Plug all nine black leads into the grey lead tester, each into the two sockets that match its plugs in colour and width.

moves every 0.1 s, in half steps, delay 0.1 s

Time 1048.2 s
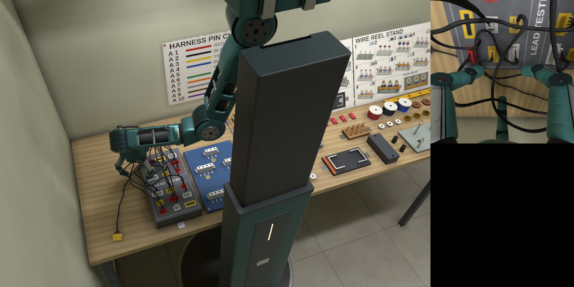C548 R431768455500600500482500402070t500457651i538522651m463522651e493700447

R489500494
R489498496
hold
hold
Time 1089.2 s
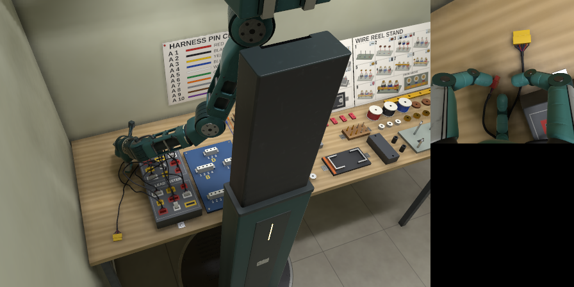C548 R419784483490591540583529452035t500474637i522513636m478513636e494701451

hold
hold
hold
R500492500
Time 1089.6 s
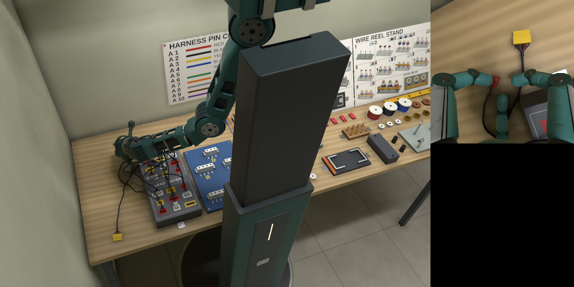C548 R419784483490591540583529452035t500474637i522513636m478513636e494701451

R500482500498500500500
R500466502491502494500
R499452504482502487500
R497452504469500478500
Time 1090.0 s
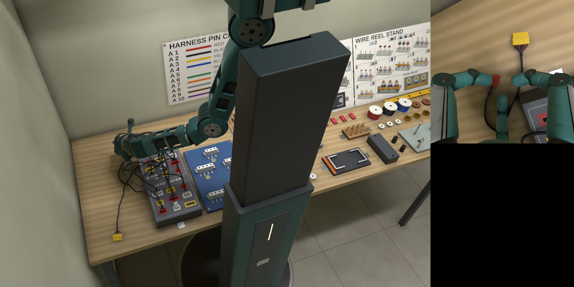C548 R419780483492593537583527451035t500474637i522513636m478513636e496701451

R497462504462500473500
R496478501473500481500
R498492500489498492500
R500500498
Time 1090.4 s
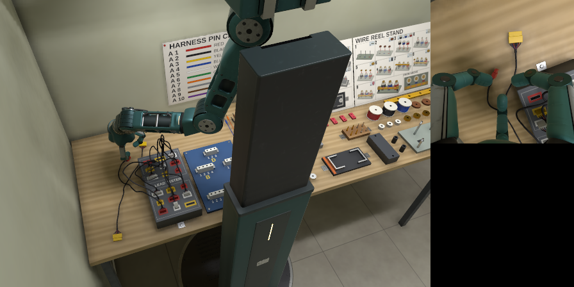C548 R418772483507599516585503448035t500474637i522513636m478513636e493700454

hold
R500500498500502500500t500503500i498499500m502499500
R500494500500514500500t500502499i498499499m502499499
R498488498502526500500t500508496i491495495m509495495
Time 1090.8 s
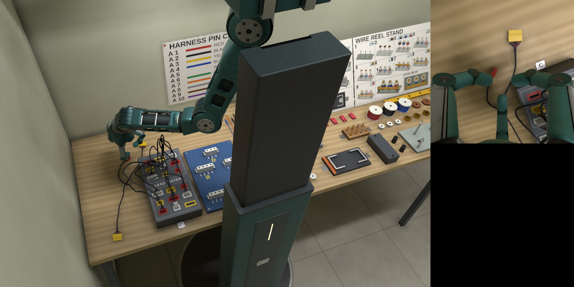C548 R418772482508599515585501448034t500474637i521512636m478513636e492700454

R497482495504540503500t500503500i498499500m503498500
R495478493505550505500t500505498i493496497m507496497
R493478493505554507500t500498502i502501503m498501503
R491480494505556507500t500499501
